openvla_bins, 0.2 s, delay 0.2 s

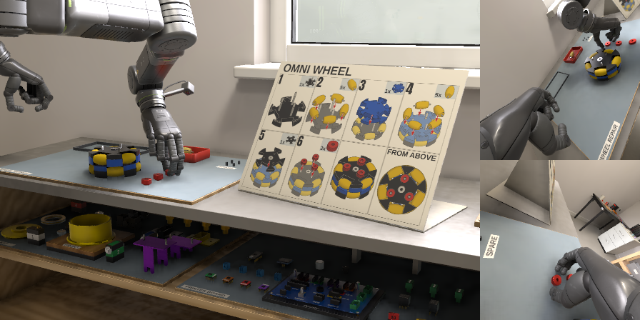R -160 18 1435, 1 98 22, 46 19 -87, 32, tips 15 23 124, 24 70 125, 6 71 125, -10 40 66, -22 39 59. L -512 -113 1530, 0 98 22, -85 12 -51, 14, tips 17 -27 106, 17 -67 108, 6 -44 74, -10 -40 66, -21 -39 60. Base. Camera 361, -1 -98 -22

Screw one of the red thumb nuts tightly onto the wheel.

128 128 128 128 128 128 70 128 132 128 128 125 128 128 124 128 128 128 128 128 128 128 128 128 128 128 128 128 36 128 128 128 128 128 128 128 128 128 128 128 128 128 128 128 128 128 128
